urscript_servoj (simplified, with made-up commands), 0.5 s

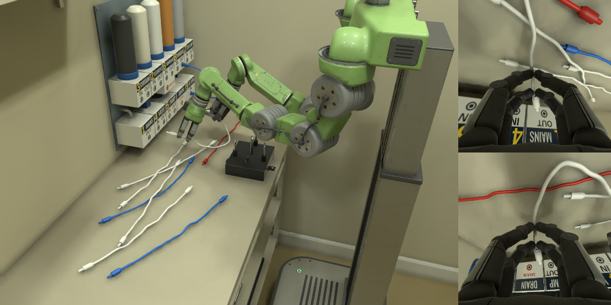R joints 3 -17 63 75 137 118 60, 562 -238 905, 41 -8 -91, 23 97 2, 0, tips 19 -7 148, 18 9 148, -18 10 148, -18 -6 148. L joints -32 21 47 36 128 108 102, 634 -59 893, 39 12 -91, -28 96 0, 0, tips 19 6 147, 18 -10 148, -18 -8 148, -18 8 148. Torso joints 677. Base. Camera 58 1202 1691, 25 -81 -54, -95 -31 1
right: servoj([0.0504, -0.3043, 1.0936, 1.3176, 2.3887, 2.0569, 1.0406])
right: rq_move(255)
right: set_thumb([0.019, -0.007, 0.148])
right: set_index([0.018, 0.009, 0.148])
right: set_middle([-0.018, 0.010, 0.148])
right: set_ring([-0.018, -0.006, 0.148])
left: servoj([-0.5600, 0.3745, 0.8287, 0.6322, 2.2313, 1.8802, 1.7800])
left: rq_move(255)
left: set_thumb([0.019, 0.006, 0.147])
left: set_index([0.018, -0.010, 0.148])
left: set_middle([-0.018, -0.008, 0.148])
left: set_ring([-0.018, 0.008, 0.148])
set_torso([0.677])
set_base([0.000, 0.000, 0.0000])

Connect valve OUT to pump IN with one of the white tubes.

right: servoj([0.1563, -0.2999, 1.0445, 1.3132, 2.6282, 1.8599, 0.8384])
right: set_thumb([0.019, 0.036, 0.114])
right: set_index([0.018, -0.046, 0.096])
right: set_middle([-0.018, -0.044, 0.097])
right: set_ring([-0.018, 0.047, 0.095])
left: servoj([-0.6117, 0.4996, 0.6671, 0.5436, 2.3929, 1.5239, 1.7703])
left: rq_move(254)
left: set_thumb([0.019, -0.034, 0.115])
left: set_index([0.018, 0.044, 0.098])
left: set_middle([-0.018, 0.045, 0.097])
left: set_ring([-0.018, -0.044, 0.097])
set_torso([0.673])
set_base([0.000, 0.000, -0.0002])
